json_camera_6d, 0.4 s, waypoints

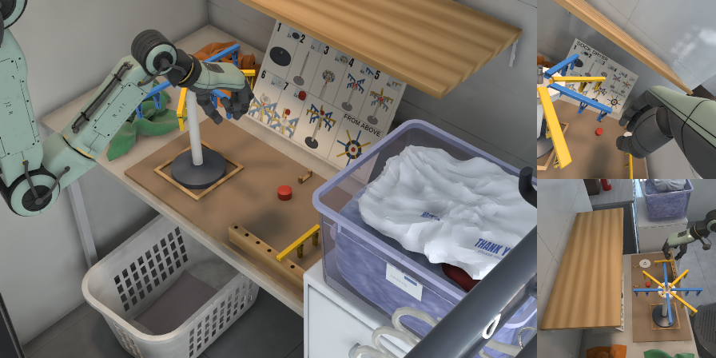R -90 -140 1794, 11 69 72, 87 -41 26, 19, tips 19 37 149, 30 75 150, 8 75 150, -13 48 80. Camera 1437, -3 -73 -68
{"arm": {"position": [-0.090, -0.140, 1.794], "rotation": [-0.473, -0.598, 0.648, 0.875, -0.408, 0.261], "gripper": 0.019, "thumb": [0.019, 0.037, 0.149], "index": [0.030, 0.075, 0.150], "middle": [0.008, 0.075, 0.150], "ring": [-0.013, 0.048, 0.080]}}

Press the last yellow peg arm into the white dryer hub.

{"arm": {"position": [-0.017, -0.041, 1.782], "rotation": [0.134, -0.677, 0.724, 0.981, -0.009, -0.191], "gripper": 0.019, "thumb": [0.019, 0.037, 0.149], "index": [0.030, 0.075, 0.150], "middle": [0.008, 0.075, 0.150], "ring": [-0.014, 0.048, 0.079]}}
